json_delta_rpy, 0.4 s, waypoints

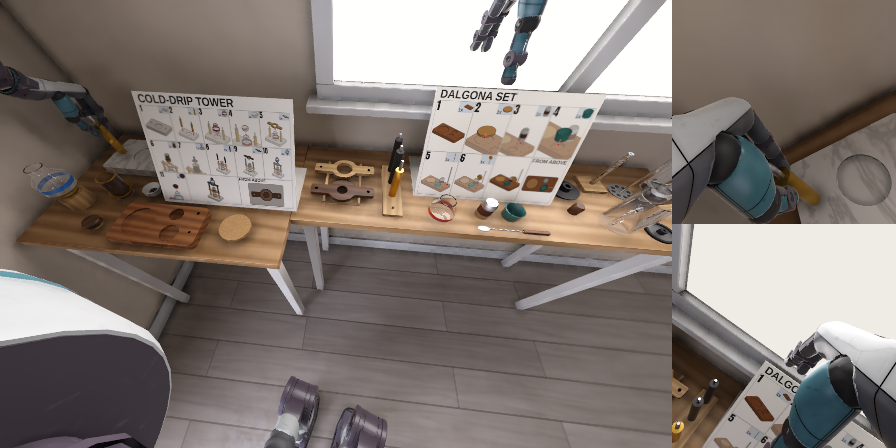R 781 -77 382, -1 1 -100, 94 34 0, 119, tips 21 -14 152, 30 130 154, 6 130 155. L 563 965 129, 0 0 -100, -94 -33 0, 7, tips 21 -38 153, 24 -76 155, 9 -55 79. Base. Camera 219 26 557, 52 19 -83, 35 -94 0

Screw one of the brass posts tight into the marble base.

{"right": {"position": {"x": -0.2, "y": -1.1, "z": 0.2}, "thumb": {"thumb_x": -0.1, "thumb_y": 0.1, "thumb_z": 0.0}, "middle": {"middle_x": -0.1, "middle_y": 0.0, "middle_z": 0.0}}, "left": {"position": {"x": 1.5, "y": -2.4, "z": 1.8}, "rotation": {"roll": -0.7, "pitch": 0.0, "yaw": -16.6}, "grip": 0.00, "thumb": {"thumb_x": 2.0, "thumb_y": -14.0, "thumb_z": -4.0}, "index": {"index_x": 2.1, "index_y": 13.9, "index_z": -4.9}, "middle": {"middle_x": 0.0, "middle_y": 0.0, "middle_z": -0.1}}, "base": {"forward": -0.1, "left": 0.0, "turn_left": 0.0}}
